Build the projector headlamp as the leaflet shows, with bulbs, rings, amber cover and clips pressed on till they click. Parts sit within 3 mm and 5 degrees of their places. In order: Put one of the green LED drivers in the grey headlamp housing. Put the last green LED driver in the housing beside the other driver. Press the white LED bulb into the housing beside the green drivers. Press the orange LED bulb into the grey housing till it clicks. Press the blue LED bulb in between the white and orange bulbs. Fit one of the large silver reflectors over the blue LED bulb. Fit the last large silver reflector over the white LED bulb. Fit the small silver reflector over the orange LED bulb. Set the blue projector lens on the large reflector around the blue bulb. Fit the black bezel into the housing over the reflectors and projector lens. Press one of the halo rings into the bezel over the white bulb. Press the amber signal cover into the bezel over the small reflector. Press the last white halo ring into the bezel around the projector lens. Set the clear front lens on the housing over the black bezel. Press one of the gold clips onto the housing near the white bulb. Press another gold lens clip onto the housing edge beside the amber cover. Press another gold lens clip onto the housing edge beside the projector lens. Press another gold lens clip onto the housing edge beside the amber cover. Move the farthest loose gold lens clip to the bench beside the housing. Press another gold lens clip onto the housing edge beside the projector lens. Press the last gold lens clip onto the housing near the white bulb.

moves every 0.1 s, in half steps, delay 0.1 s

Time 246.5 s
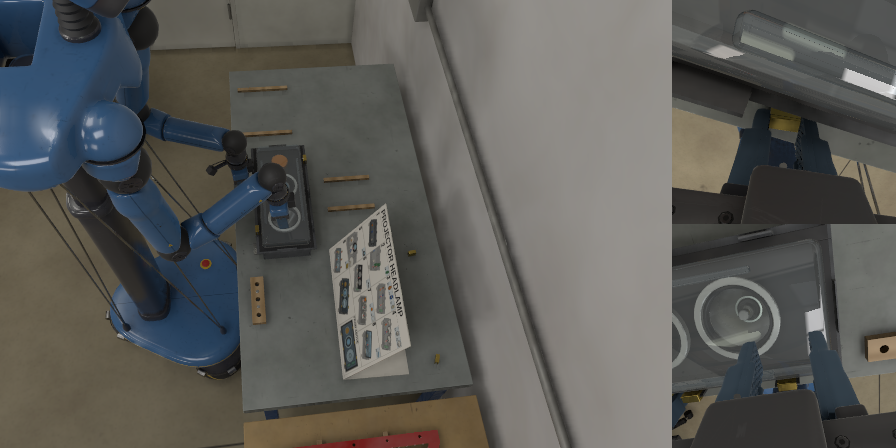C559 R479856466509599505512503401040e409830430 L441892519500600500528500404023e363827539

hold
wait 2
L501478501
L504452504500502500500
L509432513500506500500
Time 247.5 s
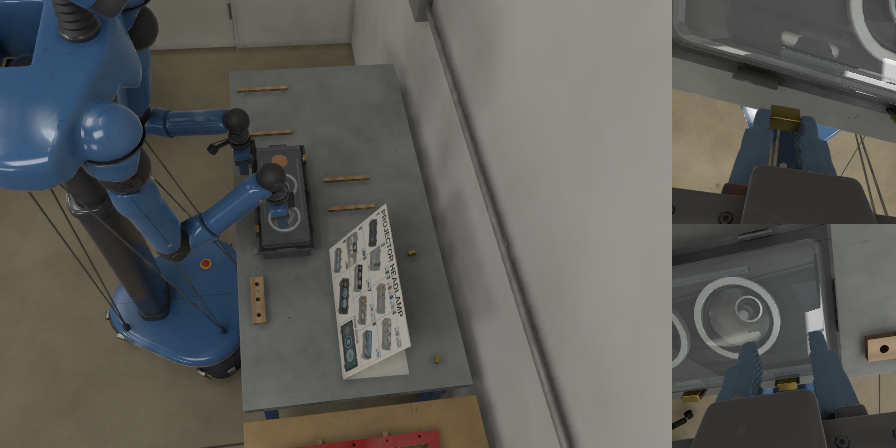C559 R479856466509599505512503401040e409830430 L445871524501600499521499402023e366828536

L525464534500512500500
L520492525501510499500
L512512516501506499500
L505512509
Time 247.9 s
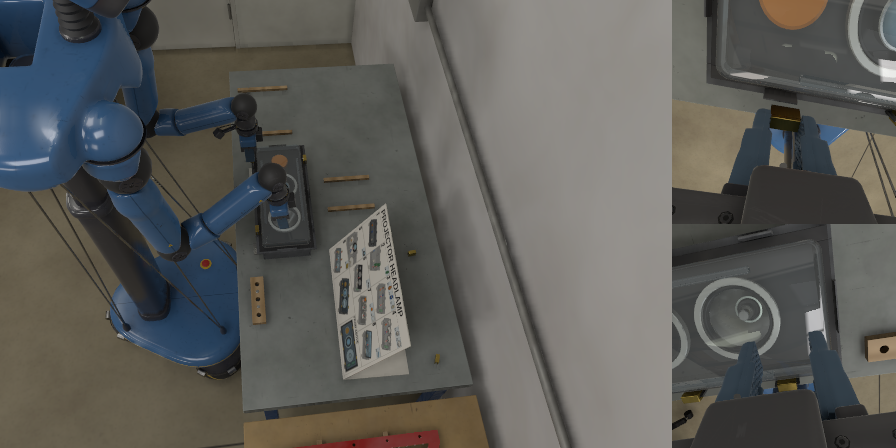C559 R479857466509599505512503401040e409830430 L449865531500600500513500401023e372829533

L501504501500500500500
L500500500
hold
hold
L499502501
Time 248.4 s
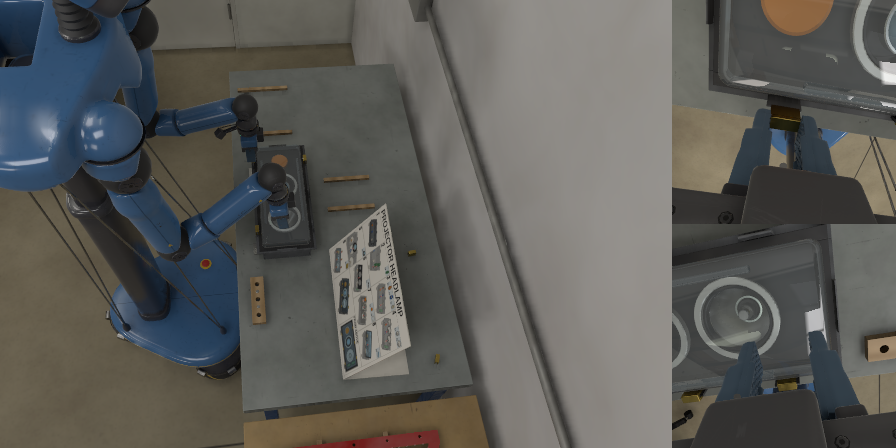C559 R479856466509599505512503401040e409830430 L450866531500600500512500401023e373829533

L499506501500500497500
L497508500
L499508499
L500510500
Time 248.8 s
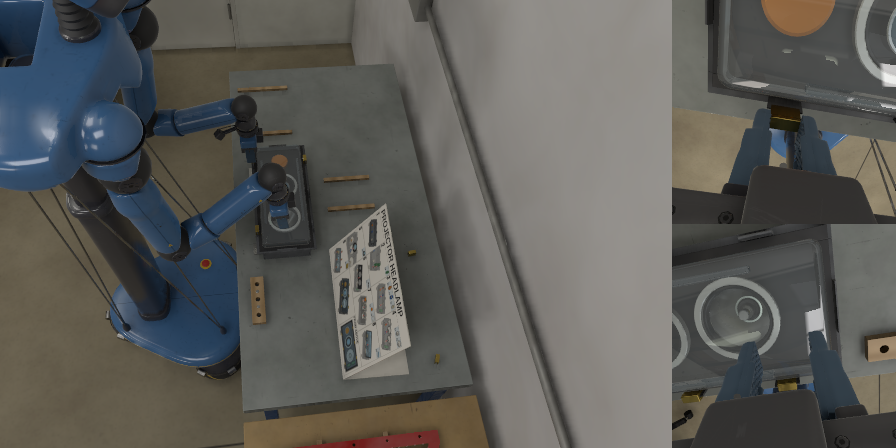C559 R479856466509599505512503401040e409830430 L450868532501600500512500401023e371829533

L500510500
L500508500
L500508500
L500510500
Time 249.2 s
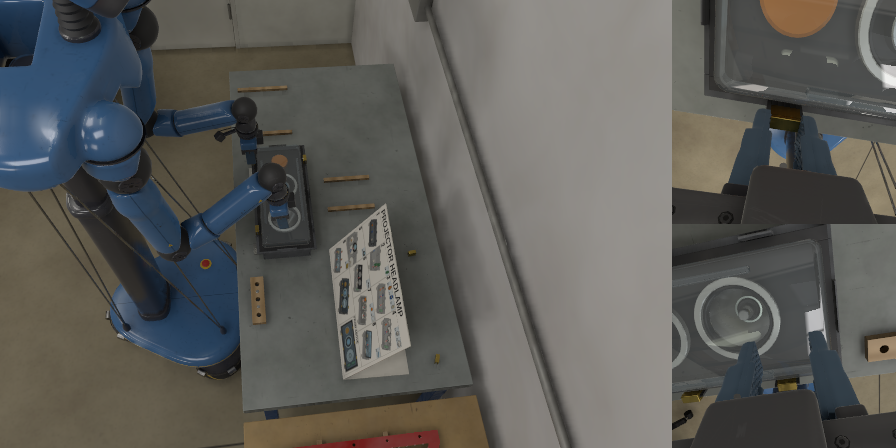C559 R479856466509599505512503401040e409830430 L450870532501600500512500401023e371829533

L500510500
L500510500
L500508500
L500504500
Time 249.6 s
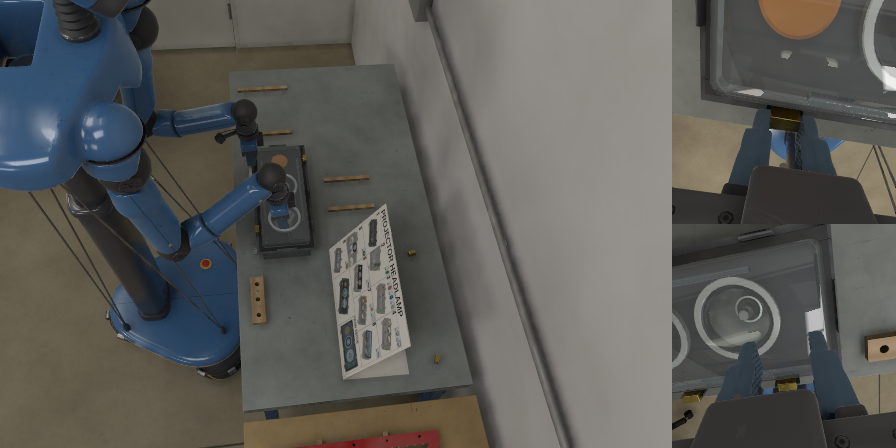C559 R479856466509599505512503401040e409830430 L450872532501600500512500401023e370829533

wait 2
L500504500
L499508501
L499512501
L497516500
L499520501
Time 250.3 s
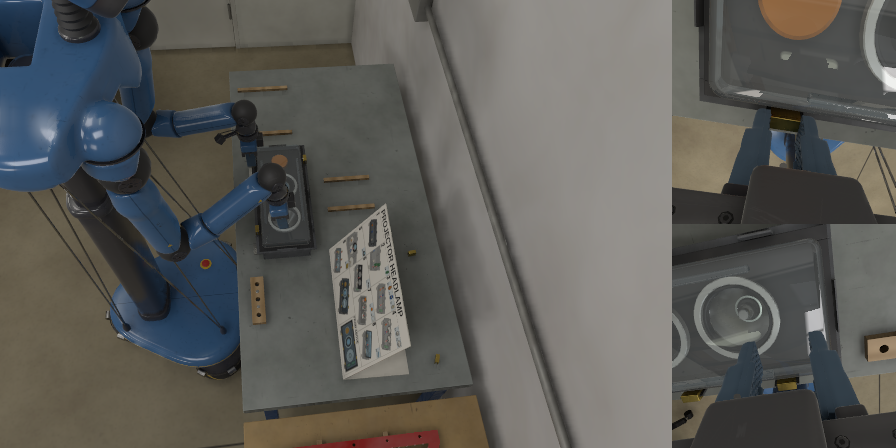C559 R479856465510599505512503401040e409830430 L450873531502600500512500401023e370829533

L497524503
L496528501
L496534501
L494538503
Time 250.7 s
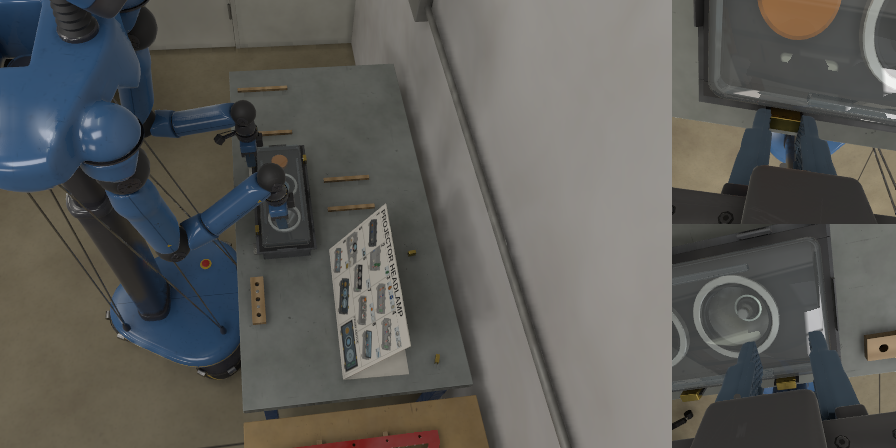C559 R479856465510599505512503401040e408830430 L450873531503600500512500401023e370829533

L503502503499500501500
L501502501498500504500
hold
hold
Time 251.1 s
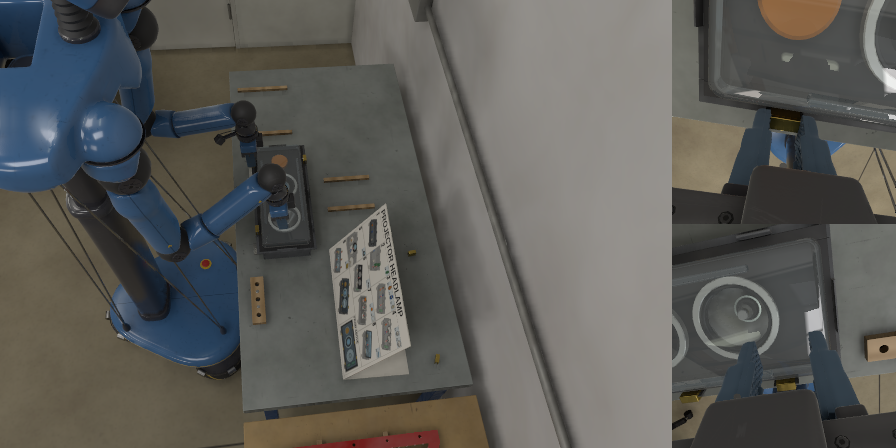C559 R479857466509599505512503401040e409830430 L450873531502600500512500401023e370829533

hold
hold
L501502501499500501510
L499502501499500501508
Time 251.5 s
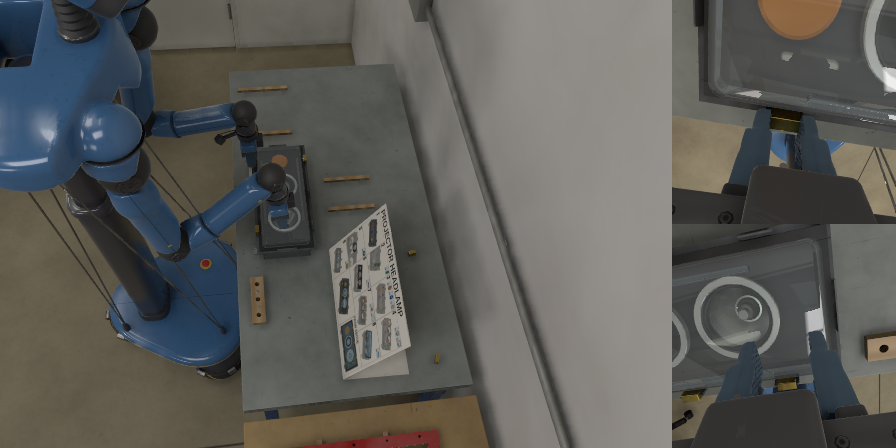C559 R479856466510599505512503401040e409830430 L450873531502600500512500401023e370829533

hold
hold
hold
hold
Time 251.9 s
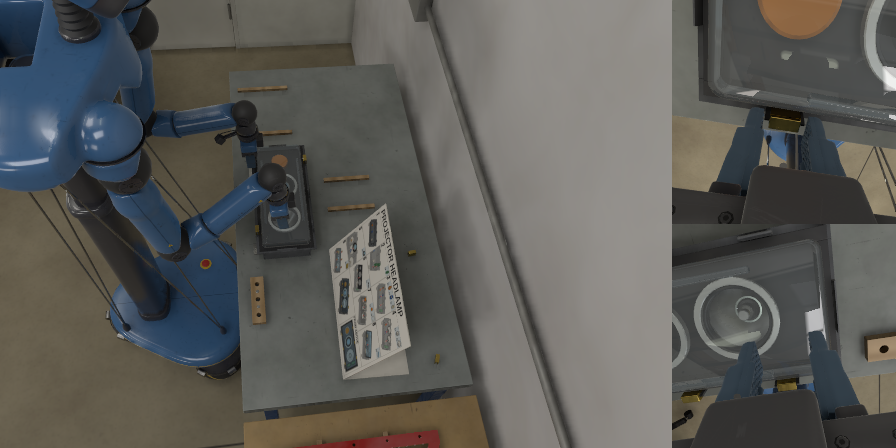C559 R479856466509599505512503401040e409830430 L449873532501600500512500401032e370829533

R499500496500502500500 L501496501
R498500474500508500500 L500474506
R495500447501518499488 L499450511501500499508
R492498420500526497500 L497442532504500496500
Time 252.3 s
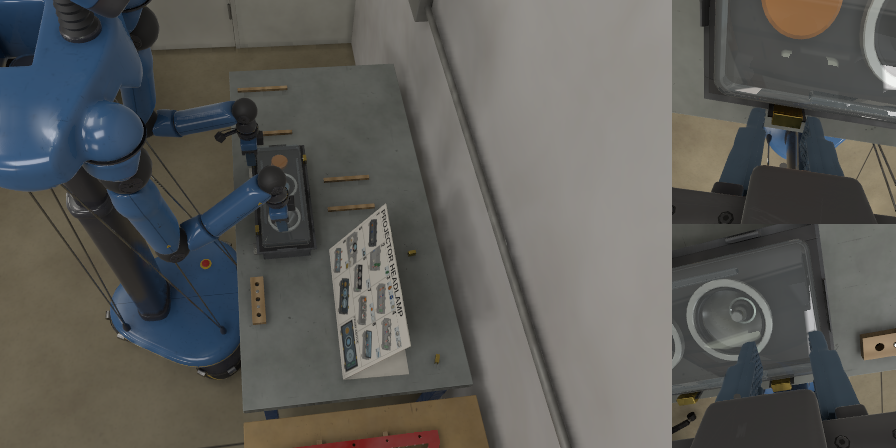C559 R479857460510599504505504400040e406830428 L450868533502600500512500401031e371829532

R489498402499532499500 L493448558509500495500
R488498395500536500500 L491452582512500492500
R489500393500536500500 L491454597513500491500
R491500395497536500500 L491456603513500491500
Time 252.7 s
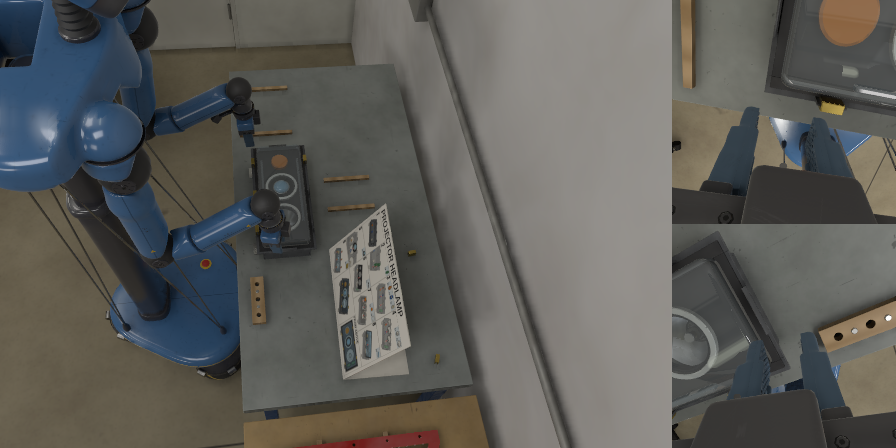C559 R476856438511599502480505402028e398831425 L448857549508599507513506401040e372829529

R491498395497536500500 L491458606513498491500
R492498393499536499500 L491458606515498489500
R491500392500536500500 L491454606516498491500
R489500393499536501500 L491454606516498491500
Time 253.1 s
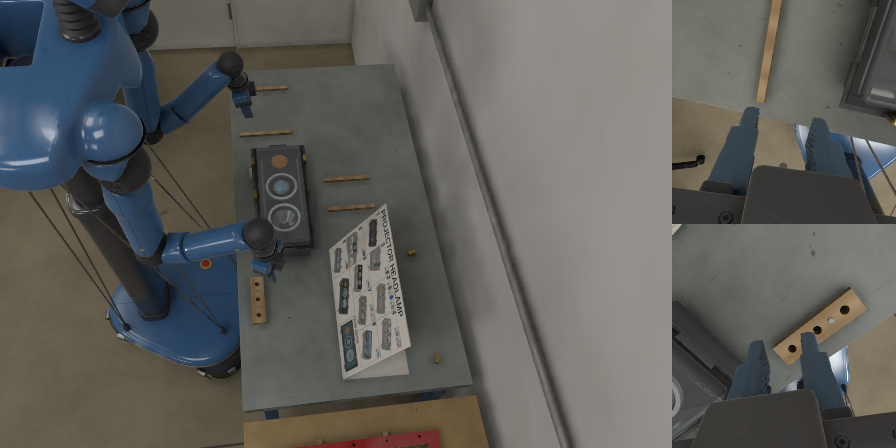C559 R475856417512599499457505410028e395830426 L446848569514598515514513402040e375830526

R491498392497536500500 L491454606515498489500
R491498392497536500500 L491456606513498491500
R491498392497536500500 L491456603515496492500
R489498393497536500500 L493462587513496494500
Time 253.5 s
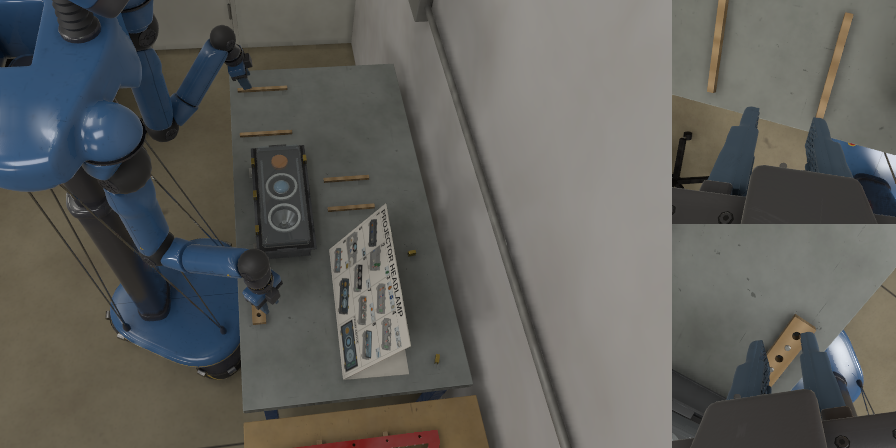C559 R472856391511599496432504427028e400831426 L443837595521594526518523404040e388831533

R489498396497534500500 L495472566509498495500
R491498413499528501500 L497484535
R495500435499522501500
R498500462499512501500 L500500500
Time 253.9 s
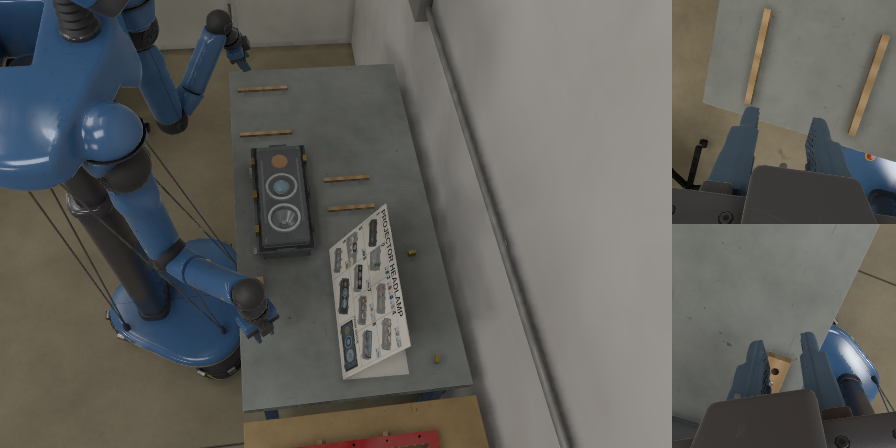C559 R470856374510599493419504441028e406830422 L442833604523593530519526405040e391830538

hold
hold
hold
hold
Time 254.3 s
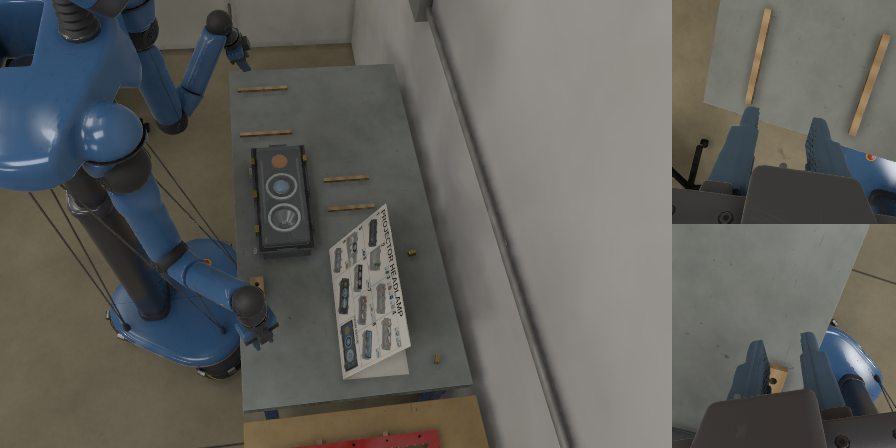C559 R470856371509599493417503444028e407830420 L442833604523593530519526405040e391830538

hold
R499500499
hold
hold
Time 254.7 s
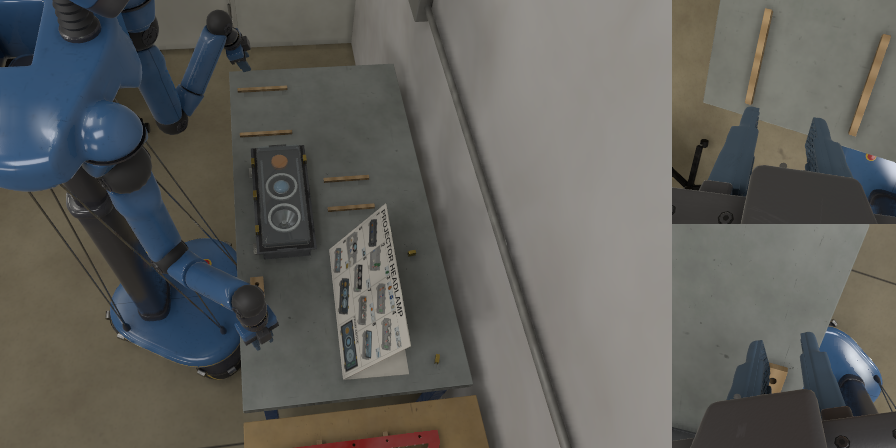C559 R470856371509599493417503444028e407830420 L443833604523593530519526405040e391830538

hold
B501497501
B503489505
B507477511
B510465516
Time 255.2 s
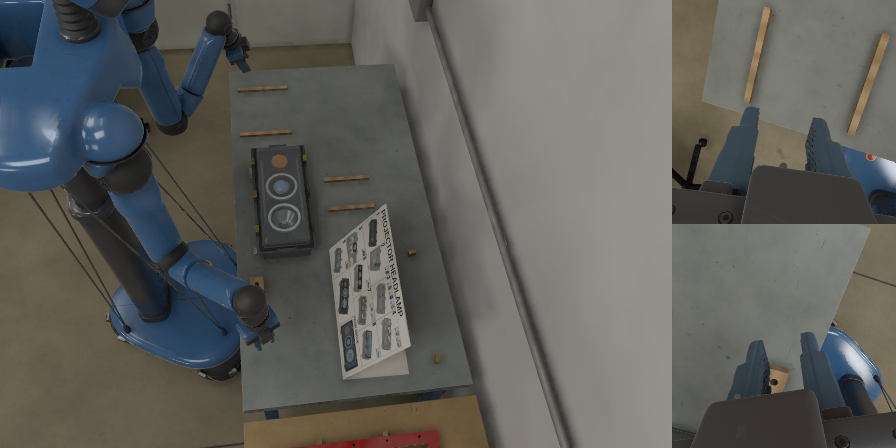C559 R472855370509599492418503443028e408830419 L442834602523593530520525405040e392830536

B513455520
B516448523
B518443526
B519440528
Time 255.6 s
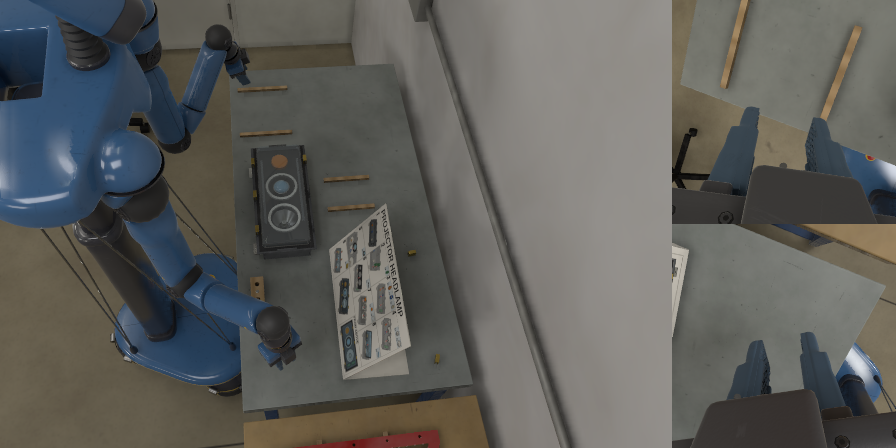C559 R490856354510599493422503437028e424830398 L443833583520593532527526407040e398830514

B518440528
B518443527
B516448525
B514454521
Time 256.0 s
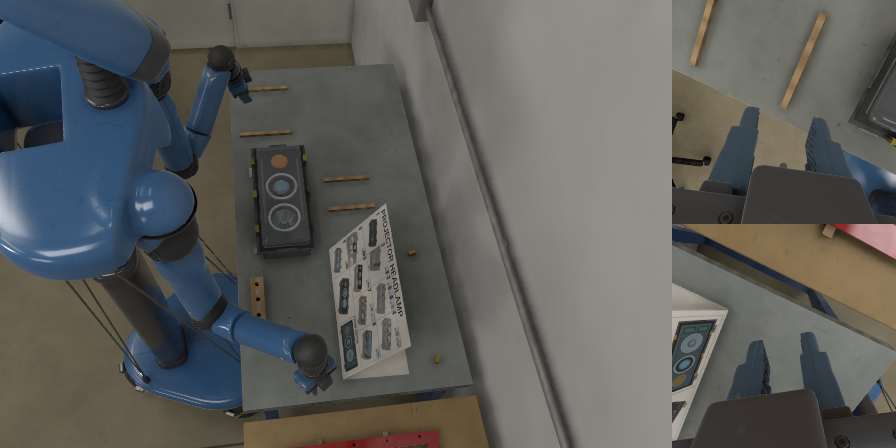C559 R509856341510599494427503431028e437830382 L445833567518593533534526410040e404830496

B511463517
L497502506500500500500 B508473513
B504485508
hold
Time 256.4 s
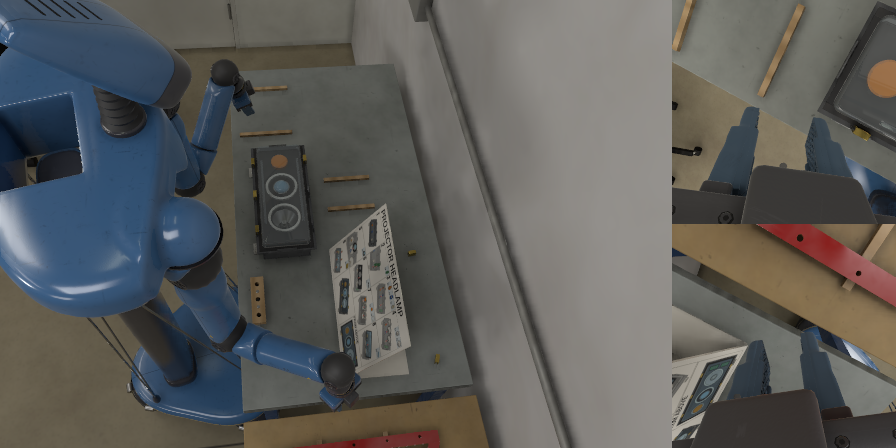C559 R523856333510599495431503428028e450830370 L448833555516592535538527412040e410830481

hold
hold
hold
hold
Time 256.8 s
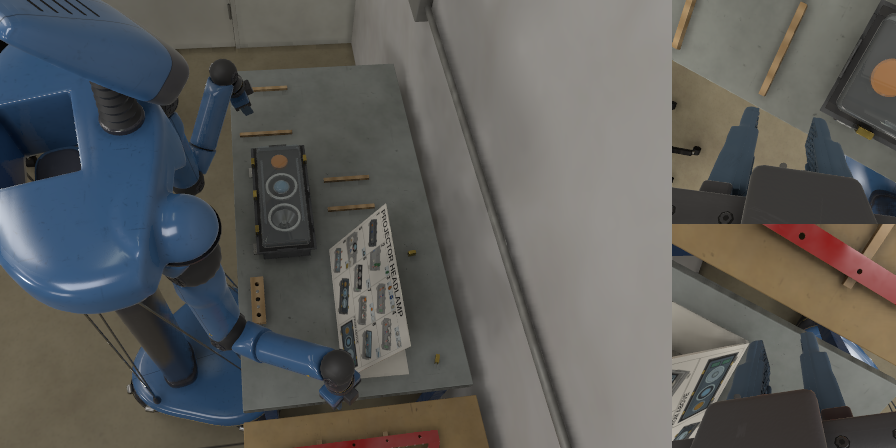C559 R522855335511599494431503428028e451830369 L446834557516593534538526411040e410830481

hold
hold
hold
hold
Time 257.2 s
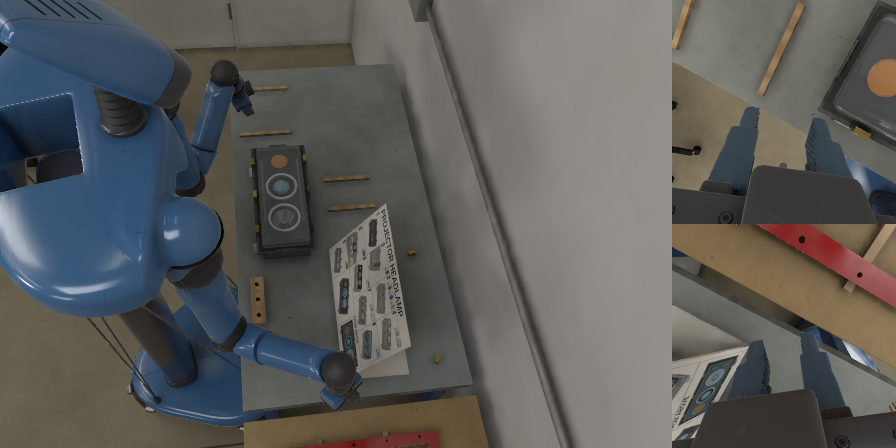C559 R523856333510599495431503428028e451830369 L447833555516593535538526411040e411830480

hold
R500506500e500506500 L500506500e500506500
R501520499e500520500 L501518499e500520500
R501534499e500534500 L501532499e500534500
